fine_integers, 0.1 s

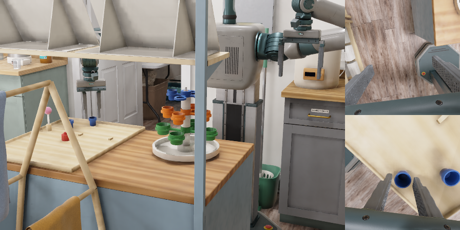R 454 -514 54, 0 0 -100, 63 -78 0, 46. L 427 399 304, 0 0 -100, 0 -100 0, 128. Base. Camera 2226 708 618, -88 -41 -26, -42 91 0
45358,-51382,5433,-29607,-10420,13,4615,42720,39943,30409,-31413,-19,30,12800,0,0,0

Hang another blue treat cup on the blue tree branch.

45347,-51425,4599,-29612,-10419,-11,4615,42703,39932,30400,-31412,-19,40,12800,8,1,1
